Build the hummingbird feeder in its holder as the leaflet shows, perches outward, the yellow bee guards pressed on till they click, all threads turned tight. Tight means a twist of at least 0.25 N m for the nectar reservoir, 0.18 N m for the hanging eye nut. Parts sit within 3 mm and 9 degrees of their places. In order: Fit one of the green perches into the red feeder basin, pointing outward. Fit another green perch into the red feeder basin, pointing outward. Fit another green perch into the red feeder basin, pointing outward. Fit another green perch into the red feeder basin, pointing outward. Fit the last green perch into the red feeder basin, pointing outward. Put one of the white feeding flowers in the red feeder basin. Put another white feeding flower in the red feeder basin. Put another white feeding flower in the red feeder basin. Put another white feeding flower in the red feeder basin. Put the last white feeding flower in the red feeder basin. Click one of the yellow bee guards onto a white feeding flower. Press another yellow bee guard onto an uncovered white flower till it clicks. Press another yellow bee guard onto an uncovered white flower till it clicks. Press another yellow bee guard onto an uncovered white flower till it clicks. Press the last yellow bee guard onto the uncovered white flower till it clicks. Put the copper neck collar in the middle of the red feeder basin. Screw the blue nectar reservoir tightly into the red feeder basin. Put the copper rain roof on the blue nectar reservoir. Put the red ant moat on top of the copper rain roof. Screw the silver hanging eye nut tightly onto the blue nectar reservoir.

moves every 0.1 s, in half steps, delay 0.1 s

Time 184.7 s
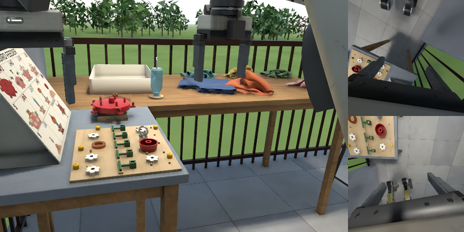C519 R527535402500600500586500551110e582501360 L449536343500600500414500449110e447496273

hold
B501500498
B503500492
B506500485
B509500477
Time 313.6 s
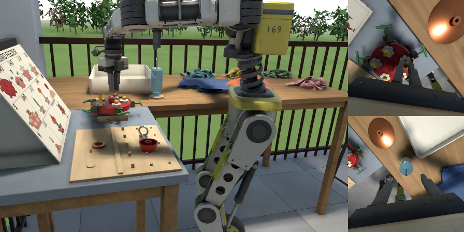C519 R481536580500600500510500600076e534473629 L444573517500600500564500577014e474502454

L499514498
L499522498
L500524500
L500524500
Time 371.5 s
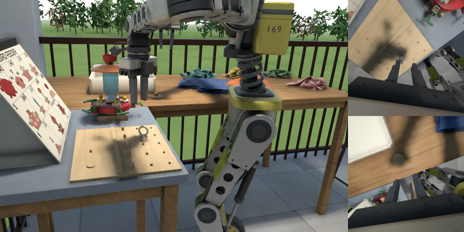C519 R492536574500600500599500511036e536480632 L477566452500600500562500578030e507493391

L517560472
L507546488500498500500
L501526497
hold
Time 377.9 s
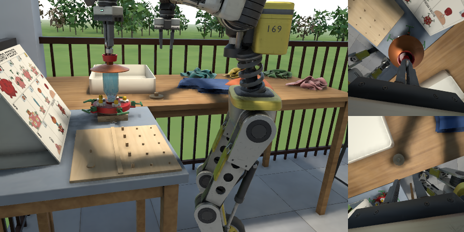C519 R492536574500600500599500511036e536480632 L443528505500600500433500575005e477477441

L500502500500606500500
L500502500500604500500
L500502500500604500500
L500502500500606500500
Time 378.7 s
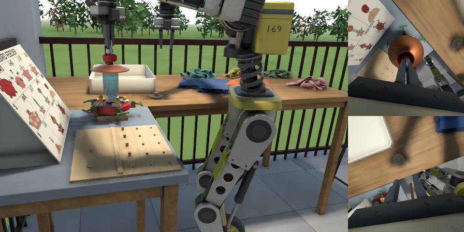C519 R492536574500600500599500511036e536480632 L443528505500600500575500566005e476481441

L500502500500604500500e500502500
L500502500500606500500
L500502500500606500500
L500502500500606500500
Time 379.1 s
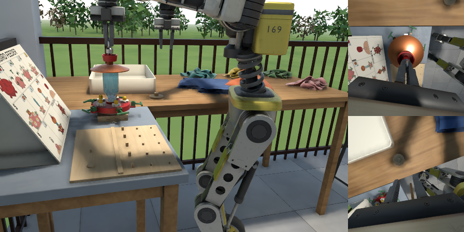C519 R492536574500600500599500511036e536480632 L443528505500600500600500494005e476482441

L500502500500606500500
L500502500500606500500
L500502500500604500500
L500502500500604500500
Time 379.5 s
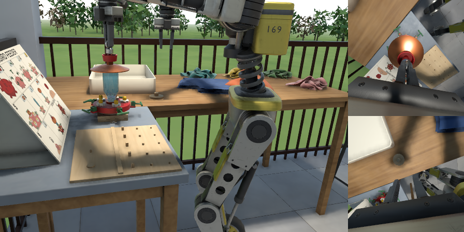C519 R492536574500600500599500511036e536480632 L443528505500600500566500425005e476484441

L500502500500606500500
L500502500500606500500
L500502500500606500500
L500502500500606500500
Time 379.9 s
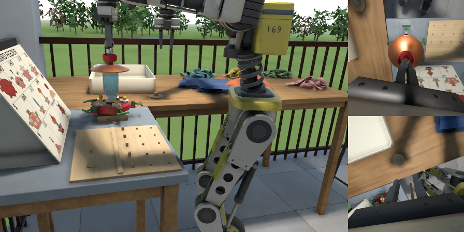C519 R492536574500600500599500511036e536480632 L443529505500600500493500400005e476485441

L500502500500604500500
L500502500500598500500
L500502500500562500500
L500502500500522500500
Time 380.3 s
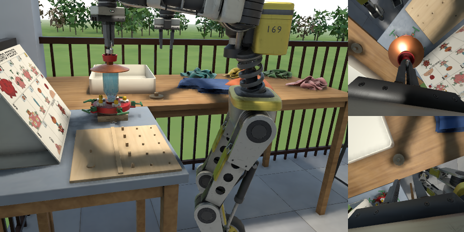C519 R492536574500600500599500511036e536480632 L443529505500600500426500433005e475486441

hold
hold
L500502500500500500540
hold
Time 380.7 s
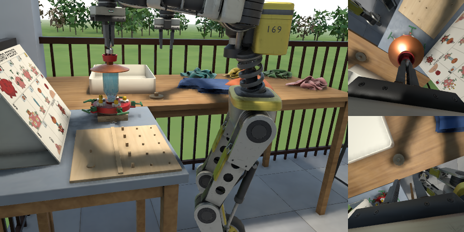C519 R492536574500600500599500511036e536480632 L443529505500600500420500441005e475487441

hold
hold
L498500501500474500500e502490499
L498500501500430500500
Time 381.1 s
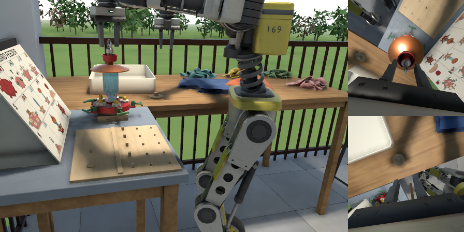C519 R492536574500600500599500511036e536480632 L443529505500600500419500441045e475487441

L500500500500398500500
L502500499500390500500
L500500500500388500500
L500500500500388500500
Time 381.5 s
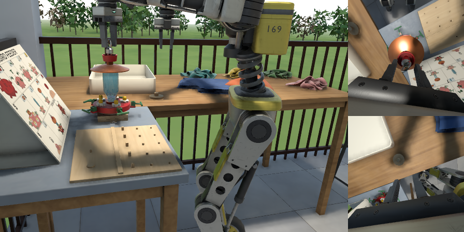C519 R492536574500600500599500511036e536480632 L443529505500600500472500404045e476485441

L500500500500388500500
L500498500500388500500
L500500500500388500500
L500500500500388500500
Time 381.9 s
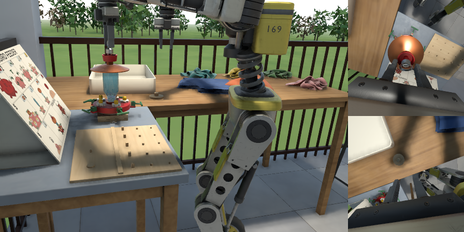C519 R492536574500600500599500511036e536480632 L443529505500600500553500415045e476484441

L500500500500388500500
L500500500500388500500
L500500500500388500500
L500500500500388500500e501488502
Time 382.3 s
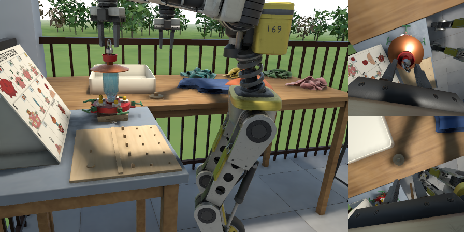C519 R492536574500600500599500511036e536480632 L443529505500600500598500482045e476483441

L500500500500388500500
L500500500500388500500
L500500500500388500500
L500500500500388500500
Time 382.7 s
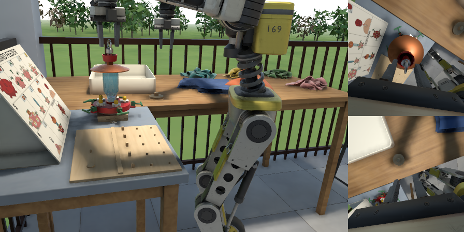C519 R492536574500600500599500511036e536480632 L443529505501600500579500561045e476481441

L500500500500388500500
L500500500500388500500
L500500500500390500500
L500500500500390500500
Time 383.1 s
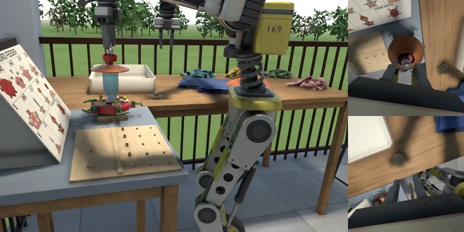C519 R492536574500600500599500511036e536480632 L443529505500600500507500600045e477480441

L500500500500388500500e502484503
L500500500500388500500
L501500502500388500500
L500500500499388498500
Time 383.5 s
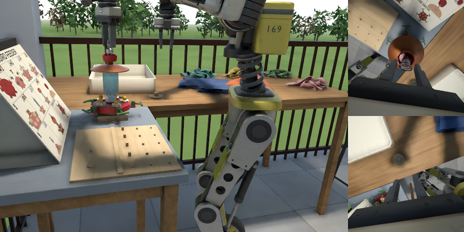C519 R492536574500600500599500511036e536480632 L443529505500600500431500572045e477477441

L500500500500388500500
L500500500500388500500
L500500500500414500500
L500500500500458500500
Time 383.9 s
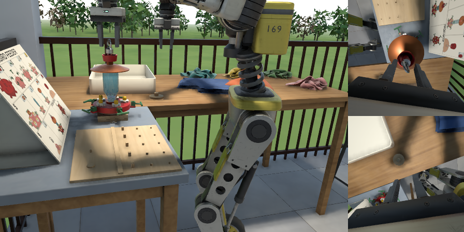C519 R492536574500600500599500511036e536480632 L443529505500600500400500497045e478475441

L500500500500488500500
hold
hold
L500500500500502500460
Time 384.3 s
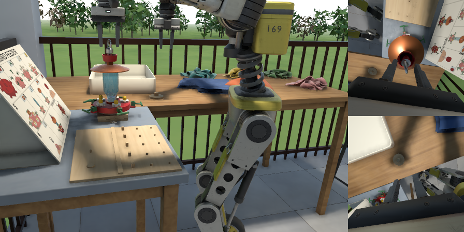C519 R492536574500600500599500511036e536480632 L443529505500600500402500478045e478474442

L500500500500502500460
L500500500500500500465
hold
hold
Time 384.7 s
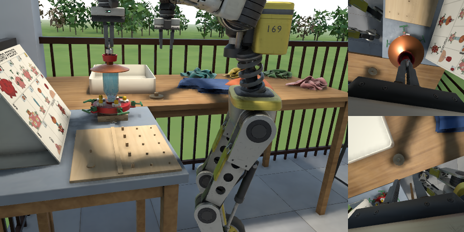C519 R492536574500600500599500511036e536480632 L443529505500600500402500478006e478474442

hold
L500500500500508500500
L500500500500546500500
L500500500500588500500
L500500500500608500500
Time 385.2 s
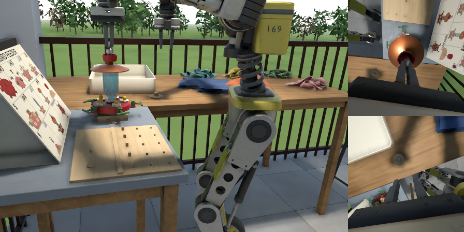C519 R492536574500600500599500511036e536480632 L443529505500600500400500493006e478475441

L500500500500612500500
L500500500500612500500
L500500500500612500500
L500500500500612500500
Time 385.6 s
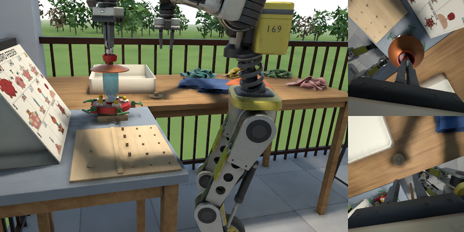C519 R492536574500600500599500511036e536480632 L443529505500600500427500568006e477478441

L500500500500612500500
L500500500500612500500
L500500500500612500500e500502500
L500500500500612500500
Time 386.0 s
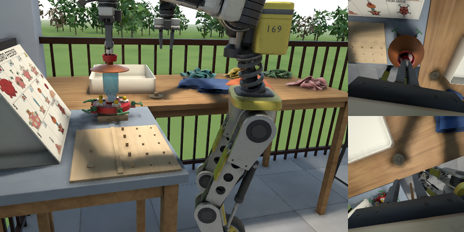C519 R492536574500600500599500511036e536480632 L443529505500600500501500600006e476480441

L500500500500612500500
L500500500500612500500
L500500500500612500500
L500500500500612500500
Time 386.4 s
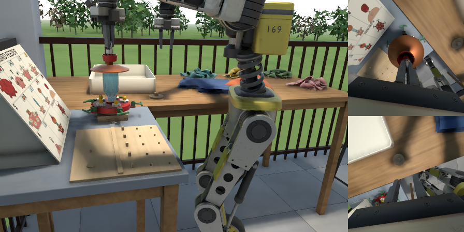C519 R492536574500600500599500511036e536480632 L443529505500600500575500566006e476481441

L500500500500612500500
L500500500500612500500
L500500500500612500500
L500500500500612500500
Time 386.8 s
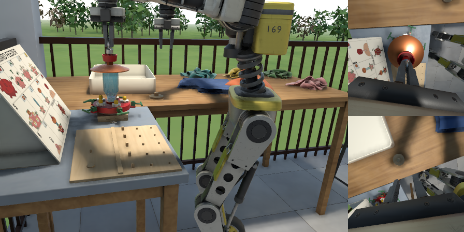C519 R492536574500600500599500511036e536480632 L443529505500600500599500489006e476483441

L500500500500612500500
L500500500500612500500
L500500500500612500500
L500500500500612500500
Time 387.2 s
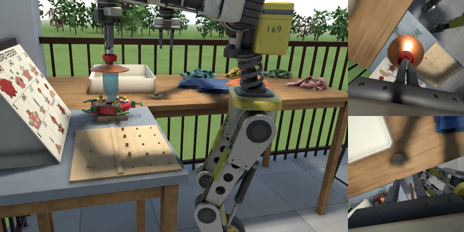C519 R492536574500600500599500511036e536480632 L443529505500600500558500419006e476485441

L500500500500612500500
L500500500500612500500
L500500500500612500500
L500500500500612500500e500498500
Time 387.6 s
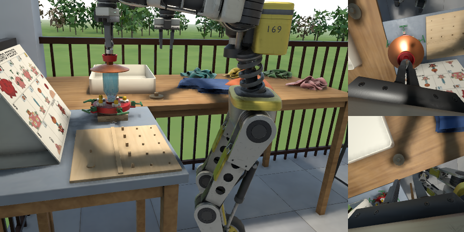C519 R492536574500600500599500511036e536480632 L443529505500600500479500402006e475486441

L500500500500606500500
L500500500500566500500
L500500500500524500500
hold
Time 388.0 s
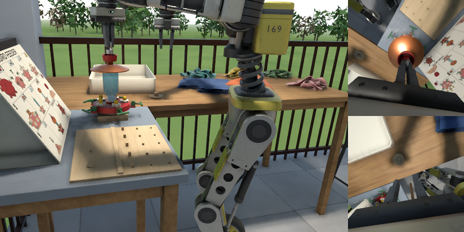C519 R492536574500600500599500511036e536480632 L443529505500600500421500439006e475486441

hold
L500500500500500500539
hold
hold
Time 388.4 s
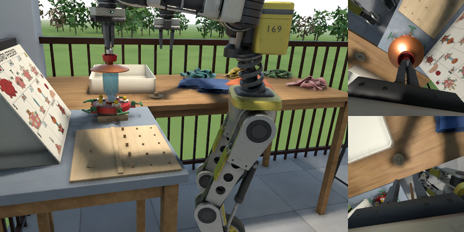C519 R492536574500600500599500511036e536480632 L443529505500600500420500441016e475486441

hold
L500500500500492500500
L500500500500452500500
L500500500500412500500
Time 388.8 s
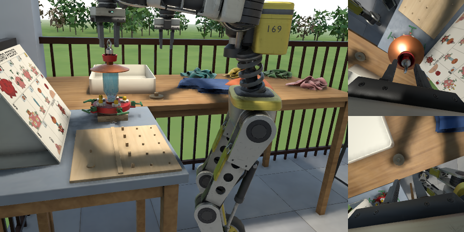C519 R492536574500600500599500511036e536480632 L443529505500600500421500439045e475486441

L500500500500392500500
L500500500500388500500
L500500500500388500500
L500500500500388500500
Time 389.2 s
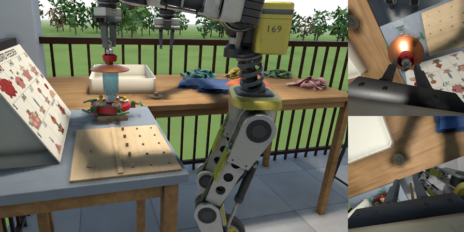C519 R492536574500600500599500511036e536480632 L443529505500600500483500402045e476486441

L500500500500388500500
L500500500500388500500
L500500500500388500500e501488502
L500500500500388500500
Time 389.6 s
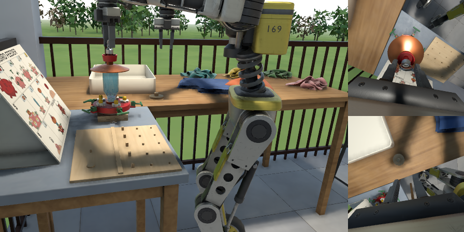C519 R492536574500600500599500511036e536480632 L443529505500600499561499421045e476485441

L500500500501388502500
L500500500500388500500
L500500500500388500500
L500500500500390500500
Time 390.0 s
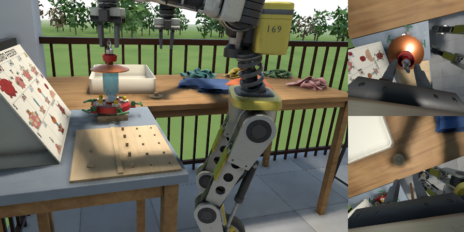C519 R492536574500600500599500511036e536480632 L443529505500600499600500493045e476483441

L500500500500390500500
L500500500500388500500
L500500500500388500500
L500500500500388500500
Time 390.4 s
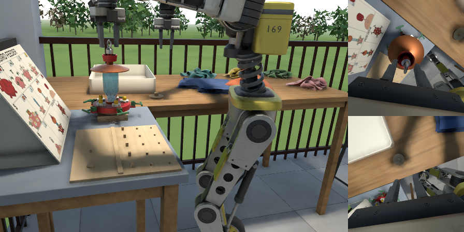C519 R492536574500600500599500511036e536480632 L443529505500600500572500569045e476482441

L500500500500388500500e503484501
L500500500500388500500
L500498500500388500500
L500500500500388500500
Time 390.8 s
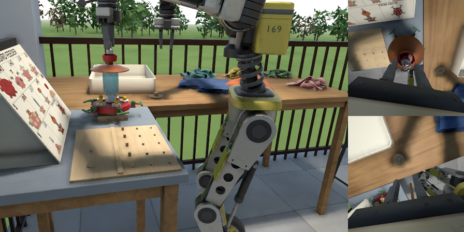C519 R492536574500600500599500511036e536480632 L443529505500600500497500600045e477479441

L500500500500388500500
L500500500500388500500
L500500500500388500500
L500500500500388500500
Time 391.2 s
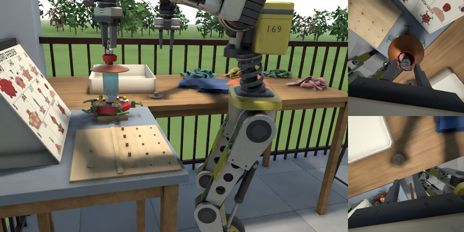C519 R492536574500600500599500511036e536480632 L443529505500600500424500565045e477477441

L501500502500388500500
L500500500499396498500
L500500500499436498500
L500500500500476500500
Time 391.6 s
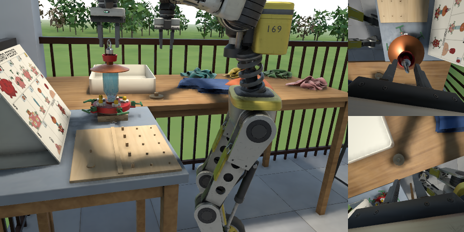C519 R492536574500600500599500511036e536480632 L443529505500600500401500489045e478475441

hold
hold
L500500500500502500460
L500500500500500500460
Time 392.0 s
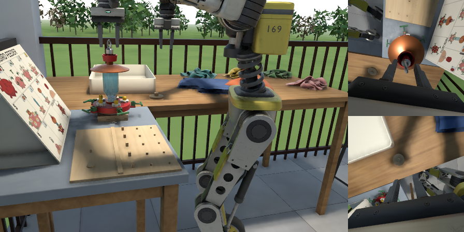C519 R492536574500600500599500511036e536480632 L443529505500600500402500478045e478475442

L500500500500500500460
L500500500500500500486
hold
hold
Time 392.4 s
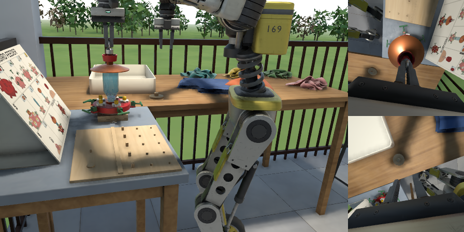C519 R492536574500600500599500511036e536480632 L443529505500600500402500478006e478475442

L500500500500508500500
L500500500500546500500
L500500500500588500500
L500500500500608500500
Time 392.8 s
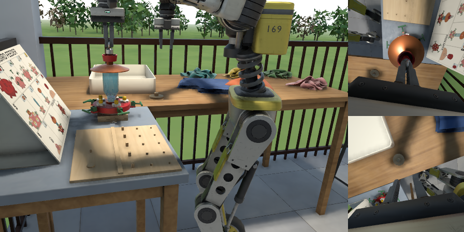C519 R492536574500600500599500511036e536480632 L443529505500600500400500492005e478475442

L500500500500612500500
L500500500500612500500
L500500500500612500500
L500500500500612500500
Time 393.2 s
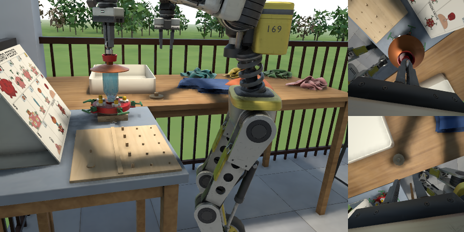C519 R492536574500600500599500511036e536480632 L443529505500600500426500568005e477478441

L500500500500612500500
L500500500500612500500
L500500500500612500500e500500500
L498500501500612500500
